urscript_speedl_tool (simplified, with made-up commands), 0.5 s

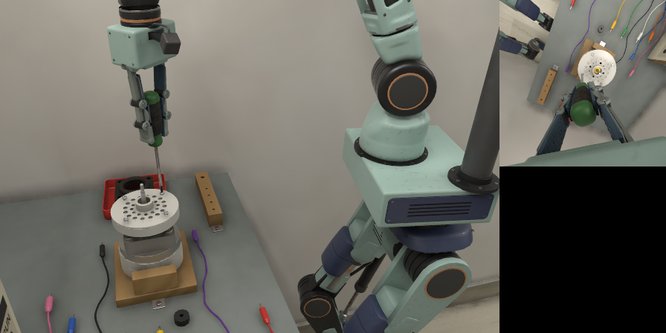R -172 346 726, 0 100 -1, -54 -1 -84, 26. Base. Camera 642, 0 51 86, 100 0 0

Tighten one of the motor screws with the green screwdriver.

speedl(in_tool([0.000, -0.001, 0.006, 0.00, 0.01, 1.48]), a=5)
rq_move(255)
set_base([0.000, 0.000, 0.000])
